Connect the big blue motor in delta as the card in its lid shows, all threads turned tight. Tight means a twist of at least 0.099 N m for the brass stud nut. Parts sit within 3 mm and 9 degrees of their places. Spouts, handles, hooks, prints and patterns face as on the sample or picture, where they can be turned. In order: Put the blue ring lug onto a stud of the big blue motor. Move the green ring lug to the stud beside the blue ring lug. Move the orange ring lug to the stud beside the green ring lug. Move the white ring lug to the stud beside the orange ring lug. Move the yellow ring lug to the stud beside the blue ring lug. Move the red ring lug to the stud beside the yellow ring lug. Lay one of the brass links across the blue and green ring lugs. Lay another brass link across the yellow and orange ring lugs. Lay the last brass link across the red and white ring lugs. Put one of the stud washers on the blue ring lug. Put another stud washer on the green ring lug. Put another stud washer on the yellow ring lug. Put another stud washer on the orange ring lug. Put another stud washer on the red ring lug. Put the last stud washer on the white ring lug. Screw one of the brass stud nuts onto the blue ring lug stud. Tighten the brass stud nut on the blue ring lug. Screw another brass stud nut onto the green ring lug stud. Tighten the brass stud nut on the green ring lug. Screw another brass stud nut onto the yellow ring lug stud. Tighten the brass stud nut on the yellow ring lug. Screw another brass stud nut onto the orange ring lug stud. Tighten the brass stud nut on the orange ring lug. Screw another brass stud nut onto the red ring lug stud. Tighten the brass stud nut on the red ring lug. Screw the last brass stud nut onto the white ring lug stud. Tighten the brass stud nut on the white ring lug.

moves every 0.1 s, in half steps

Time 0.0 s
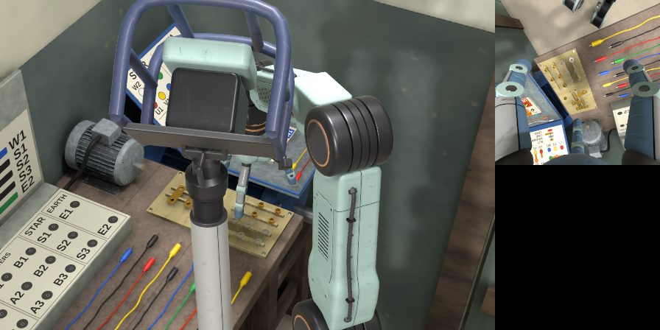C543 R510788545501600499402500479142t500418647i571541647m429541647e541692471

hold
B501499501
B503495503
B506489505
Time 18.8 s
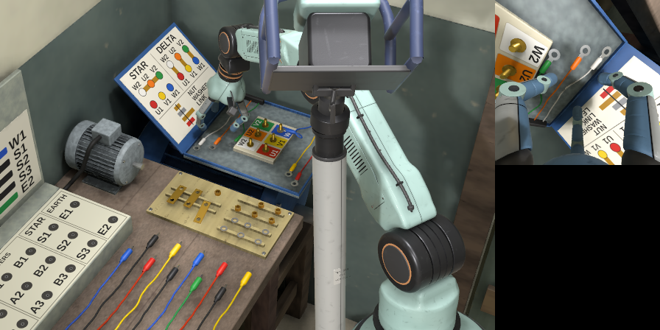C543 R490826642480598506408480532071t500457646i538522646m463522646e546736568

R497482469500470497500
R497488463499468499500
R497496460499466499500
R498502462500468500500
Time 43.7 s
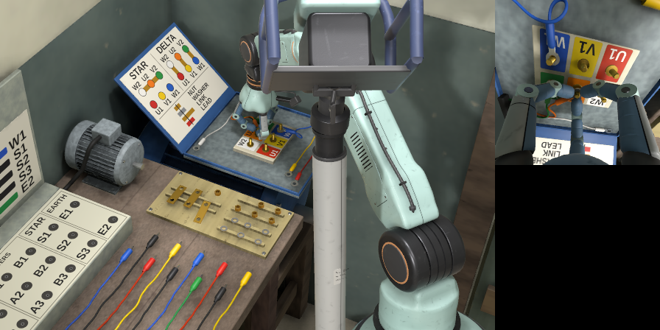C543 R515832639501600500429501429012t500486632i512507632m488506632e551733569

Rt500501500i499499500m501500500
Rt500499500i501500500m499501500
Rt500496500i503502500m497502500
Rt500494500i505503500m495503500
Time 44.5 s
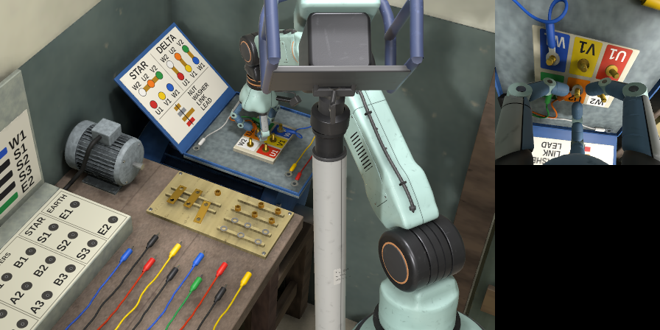C543 R515832639501600500429501429029t500477632i520511633m480511632e551733569

hold
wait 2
R500488500t500502499i498499499m502499499
R499476499500502500500t500507497i492496496m508496496
R486468494501508501500t500503499i496498498m503498498
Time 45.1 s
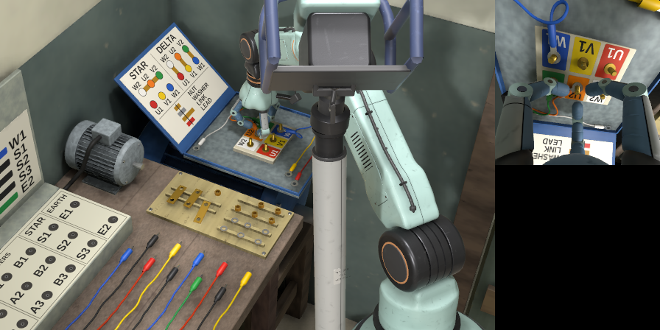C543 R515830639501600500429501430024t500480631i517510631m483510631e551732568

R474466492500516503500t500506497i491495495m508495495
R462470488501526504500t500500501i499499501m501499501
R455480486501532504500t500504499i495497498m506497498
R452488483501532504500t500497503i505503504m496503504
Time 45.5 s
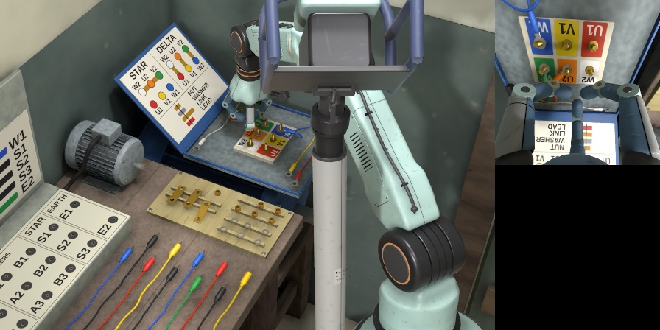C543 R508823636499600501417500444013t500484630i512507629m488507629e549730565

R449492483500532506500
R450494485500534506500m495503503
R449498483501534507500
R449500483501532507500
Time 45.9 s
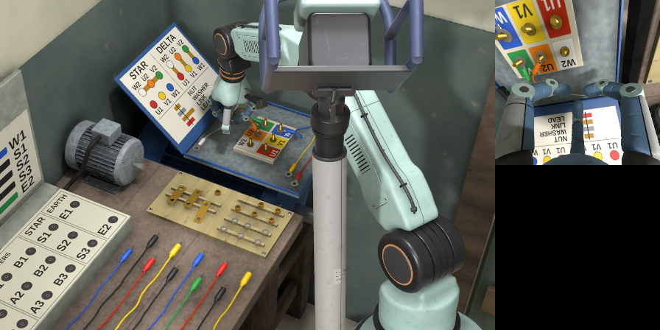C543 R496822633495600503406496467022t500481633i516509633m484510632e545730563

R449502483500532506500
R450506485500534506500
R450510485500534506500
R455516486499532507500
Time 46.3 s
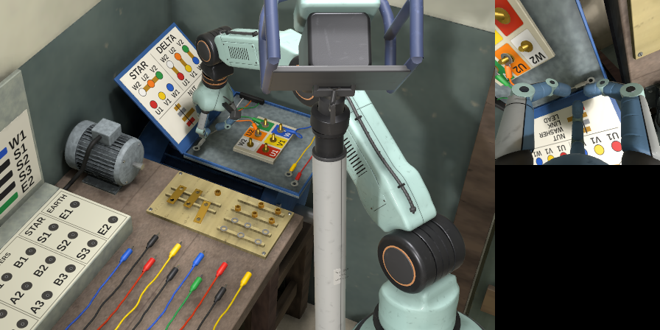C543 R485823629492600505401493492022t500481633i516509633m484510632e541732562

R462522488499532507500
R477522492499534507500
R490522496499532507500
R499516499499528507500
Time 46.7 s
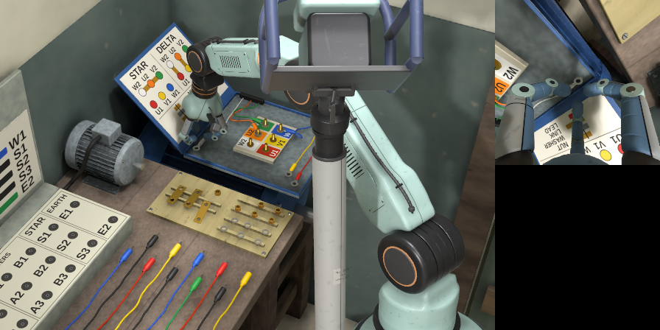C543 R479828628489599507402488517022t500481633i516509633m484510632e538734562

R500510500500520506500
R500506500500510503500
R500502500
hold
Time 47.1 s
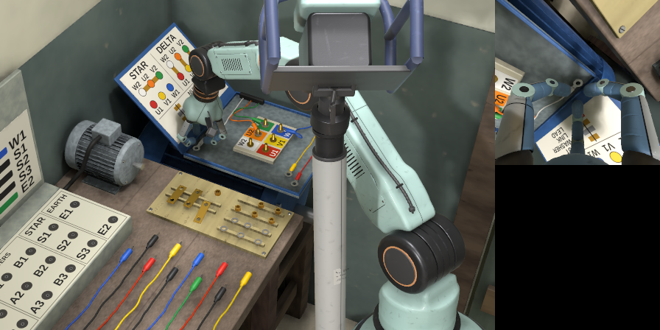C543 R479830628487599508405485527022t500481633i516509633m484510632e539733562

hold
hold
R497508503500502500500
R493518504
R494524503500502500500
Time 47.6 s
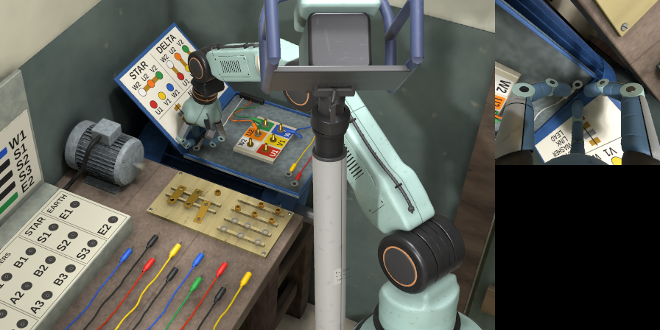C543 R478832628487599508405486528022t500481633i516509633m484510632e538735562

R496524501500502500500
R499522501
R500518500
R500512500
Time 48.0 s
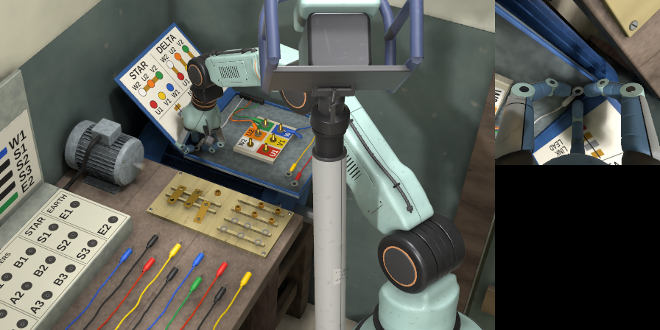C543 R478837628487599508405486528022t500481633i516509633m484510632e537737563

R500508500
hold
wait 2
Rt500506500i496498500m504497500
R500502500
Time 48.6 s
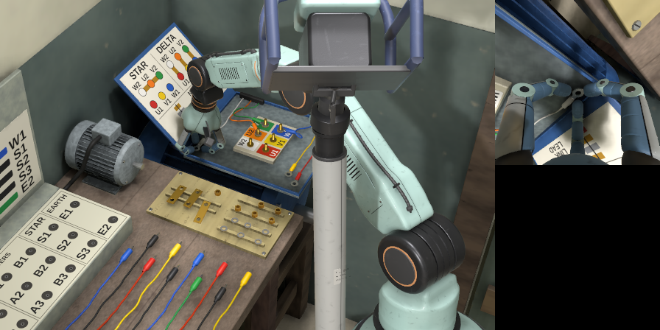C543 R478837628487599508405486528020t500482633i516509633m484509632e537738564

Rt500505500i496497500
Rt500505500i496497500m504498500
Rt500504500i496497500m504498501
Rt500505500i495498500
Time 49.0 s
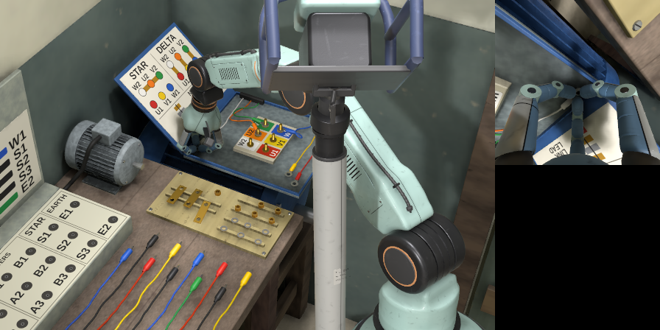C543 R478838628487599508405486528008t500489633i511506633m489506633e537738564

Rt500505500i495498500m504497500
Rt500505500i495498500m504497500
Rt500504500i496497500m505497500
Rt500502498i498498498m502499498
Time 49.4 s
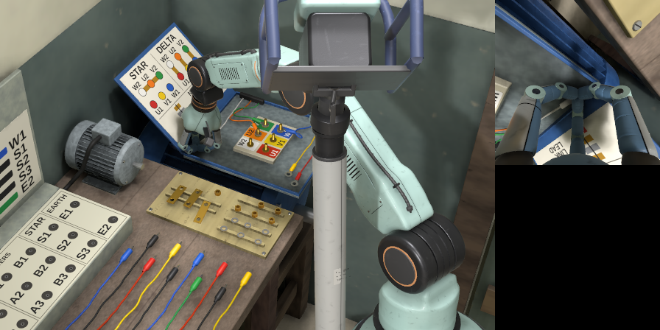C543 R478837628487599508405486528000t500493634i507504634m493504634e537738564

Rt500504496i496497495m504498496
Rt500506496i493496495m506496496
Ri494496496m505497497
Rt500504498i495497497m503498498
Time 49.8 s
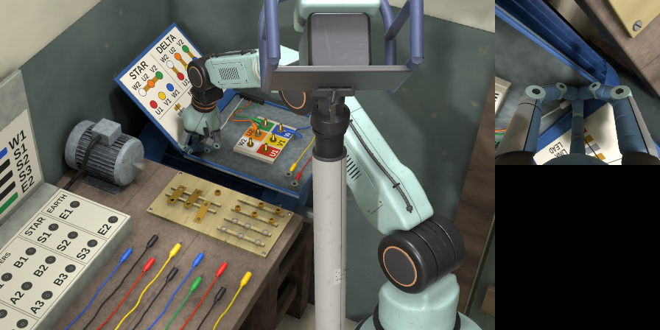C543 R478838628487599508405486528000t500493634i507504634m494504633e537738564

hold
hold
hold
hold
R500502500
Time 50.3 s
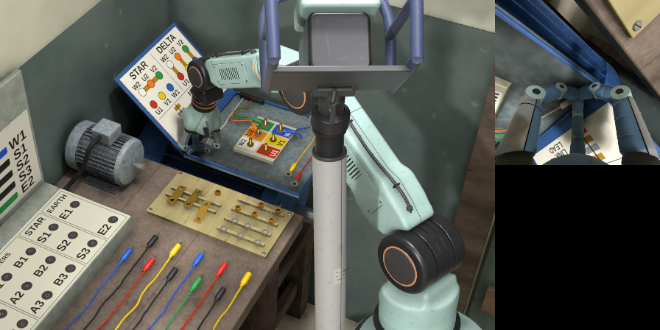C543 R478838628487599508405486528000t500493634i507504634m494504633e537738564

hold
R503502500
R507502499
R513502498m503497498
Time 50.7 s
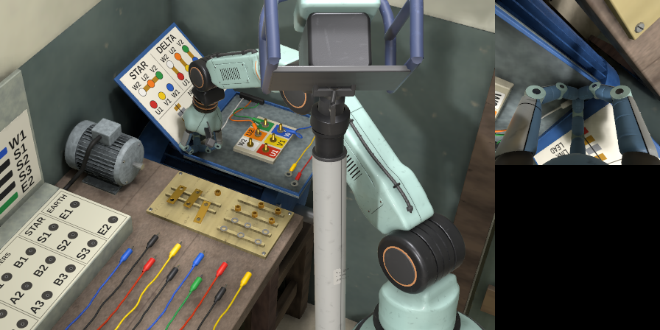C543 R479838628487599508405485528000t500493634i507505634m494505633e537737563

R516502498t500504497
R517502500t500505497m504497497
R517502500i494496496
R516502498m505496497
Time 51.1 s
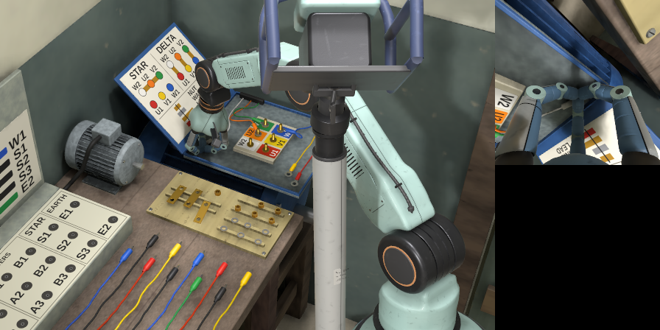C543 R483838628487599508405485528000t500494634i507505634m494505633e539735563

R513502498t500505496i493495495
Rt500504497i495497497m503497498
hold
R500500500
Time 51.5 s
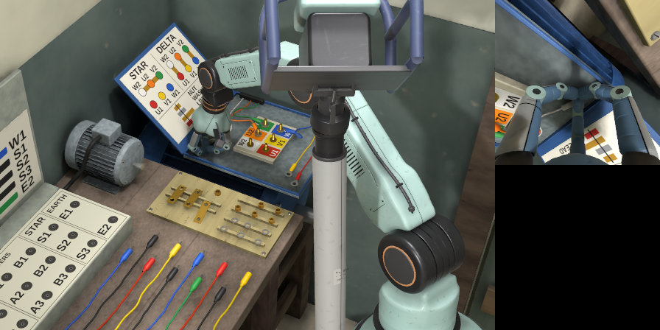C543 R484838628487599508405485528000t500494634i507505634m494504633e540734563

hold
hold
Rm503498498
hold
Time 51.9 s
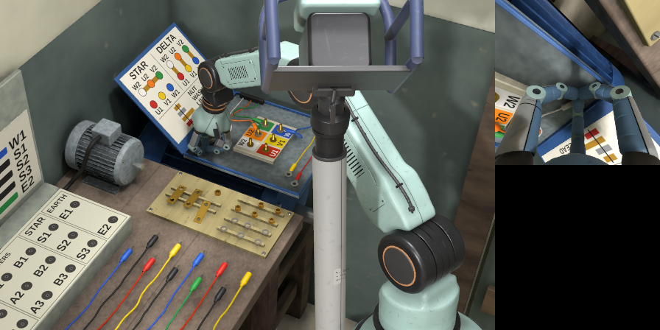C543 R484838628487599508405486528000t500494634i507505634m494504633e540734563

R500498500t500502498i496497497m502499498
R500496500t500495499i502500498m496502499
R500494500t500488500i508504498m491505499
R500494500t500487501i510505500m490506500
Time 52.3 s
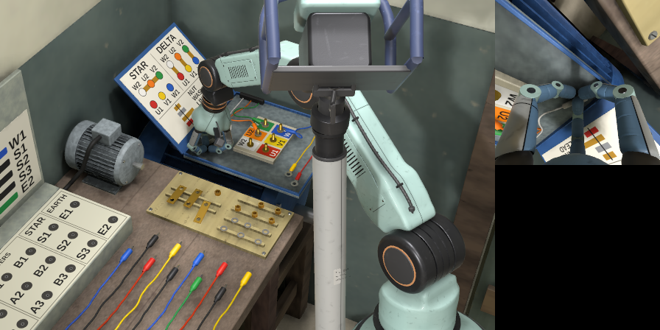C543 R484837628487599508405486528011t500485633i511506632m488507632e540734563

Rt500492500i508505501
Rt500497499m496502501
Rt500500499m499500500
hold
hold
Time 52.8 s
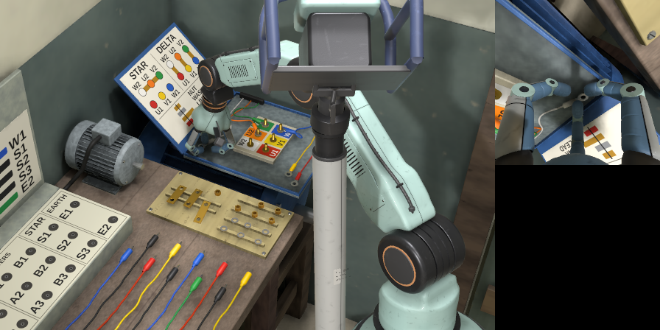C543 R484837628487599508405486528023t500480633i517510633m483510633e540734563

R500488500
R499472501
R493460504499504496500
R487458504496510493500
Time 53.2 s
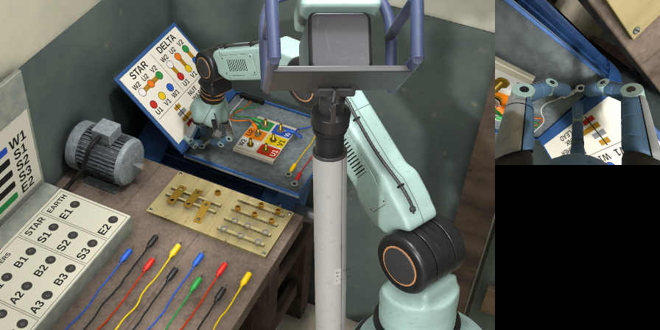C543 R483830628489599507406488531023t500480633i517510633m483510632e540733562

R485478507496514490500
R487498507496514487500
R492510503496514490500
R497510500497512492500
